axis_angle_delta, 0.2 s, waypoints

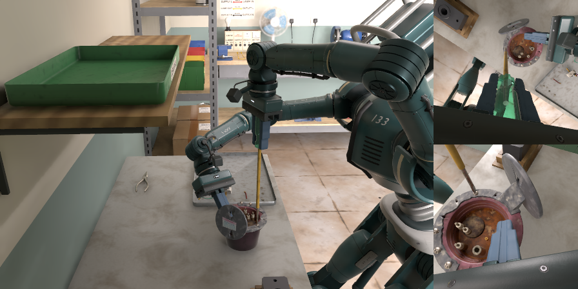R 495 39 100, -37 62 -69, 80 59 10, 0. L 419 77 331, 0 0 -100, 35 -94 0, 23. Base. Camera 568 956 703, -5 -92 -39, -100 5 -1

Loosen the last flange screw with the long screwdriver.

right position: 0.1 -0.1 -0.6; rotation: -0.96 0.24 -0.17 0.7
left position: 0.0 0.0 -0.1; rotation: -0.02 0.02 -1.00 16.3; gripper: 0.0
